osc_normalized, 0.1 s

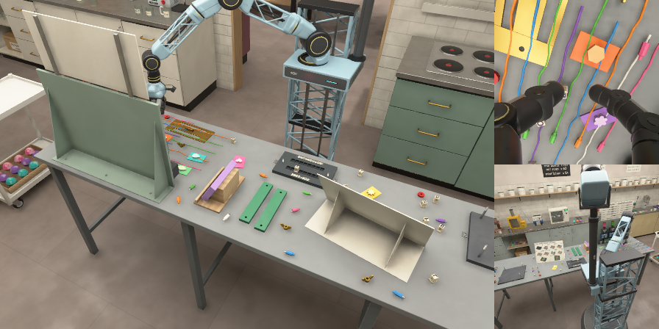R 647 -588 137, 8 4 -100, 95 31 9, 27, tips 0 -26 176, 30 124 157, 0 24 178, -30 125 157. Base. Camera 1829 562 1192, -66 -36 -66, -47 88 -1

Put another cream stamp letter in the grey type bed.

[0.007, -0.109, -0.064, -0.003, 0.006, 0.006, 0.64, 0.000, 0.000, 0.000, 0.000, 0.000, 0.000, 0.000, 0.000, 0.000, 0.000, 0.000, 0.000, 0.000, 0.000, 0.000]
